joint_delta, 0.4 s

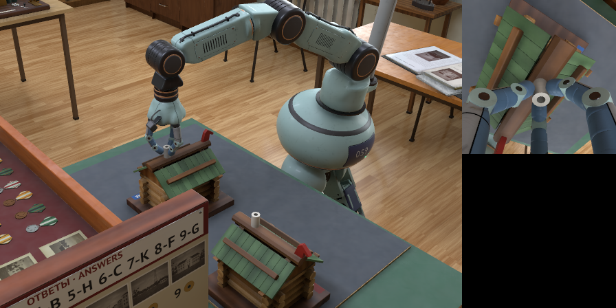R joints 98 56 47 6 78 82, -115 -669 211, -3 1 -100, -100 2 3, 16, tips 0 -14 147, 15 9 147, -14 8 147. Torso joints 272. Base. Camera 888 -1419 965, -61 60 -53, 69 72 2

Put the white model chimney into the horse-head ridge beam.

R500500500500499500536t500481500i514508500m484508500
